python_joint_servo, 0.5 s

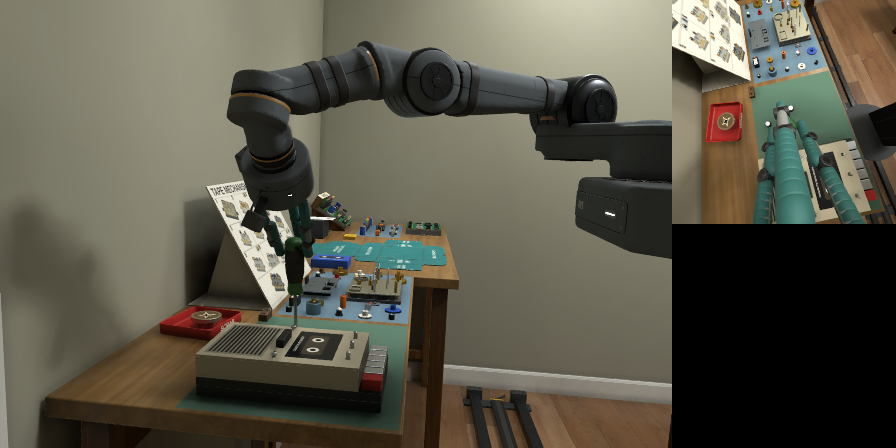R joints 52 -83 79 29 -77 120 54, 600 -60 193, -1 -69 -72, -86 -36 35, 40. Torso joints 847. Base. Camera 399 845 350, 14 -98 -13, -99 -15 3
arm.servo_j([0.901, -1.440, 1.376, 0.513, -1.341, 2.086, 0.945])
arm.gripper.move(0.040)
torso.move(0.847)
base.move(0.000, 0.000, 0.000)

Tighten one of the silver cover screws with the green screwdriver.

arm.servo_j([1.257, -1.601, 1.324, 0.375, -0.897, 1.881, 0.819])
arm.gripper.move(0.014)
